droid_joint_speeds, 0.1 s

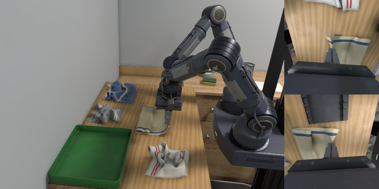R joints -30 35 -7 107 -20 48 -51, 411 -63 55, 0 0 -100, -100 1 0, 2. L joints 0 36 28 109 -42 56 -37, 412 88 55, 0 0 -100, 100 -1 0, 2. Torso joints 485. Base. Camera 418 1105 706, 10 -88 -46, -99 -13 2

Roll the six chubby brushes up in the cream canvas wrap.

[-0.03, 0.04, -0.12, -0.33, 0.27, 0.35, -0.32, 1.00, 0.02, 0.06, 0.07, -0.35, 0.18, 0.36, -0.23, 1.00, -0.001, 0.000, 0.000, 0.00]
